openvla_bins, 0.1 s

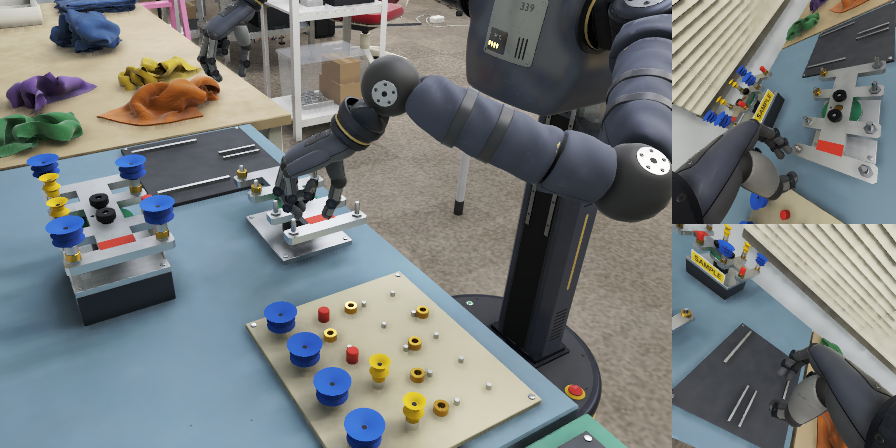R -217 -308 1203, 0 86 52, -87 25 -42, 37, tips 15 21 124, 24 72 125, 6 73 125, -10 40 66, -21 39 59. L -33 -22 856, -1 85 52, 97 12 -19, 26, tips 15 -26 124, 24 -67 126, 7 -67 126, -10 -40 64, -22 -39 60. Base. Camera 547, 1 -85 -52

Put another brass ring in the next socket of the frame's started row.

128 128 128 128 128 128 98 128 128 128 128 128 128 128 128 128 128 128 128 128 128 128 139 139 117 127 144 138 69 128 128 128 128 128 128 128 128 128 128 128 128 128 128 128 128 128 128
